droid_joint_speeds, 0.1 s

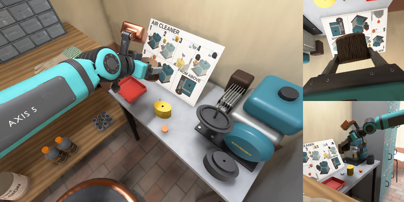R joints -9 -15 121 -23 22 27, 666 65 994, 81 -2 -58, 2 100 -1, 83. Camera 336 -225 1363, 44 40 -80, 59 -81 -8

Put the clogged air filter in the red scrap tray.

[-0.36, 0.19, 0.10, -0.84, -0.07, 0.98, 0.35]
